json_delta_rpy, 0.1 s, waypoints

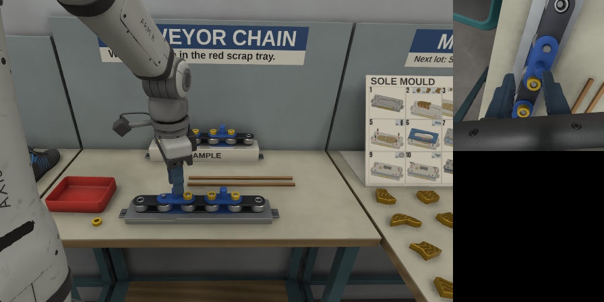R 407 -82 100, 0 0 -100, 92 40 0, 30. Camera -73 -183 457, 87 -1 -50, 0 -100 2

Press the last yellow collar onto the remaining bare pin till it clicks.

{"arm": {"position": {"x": -25.7, "y": 85.9, "z": -7.3}, "rotation": {"roll": -0.1, "pitch": 0.4, "yaw": 24.4}, "grip": 0.35}}
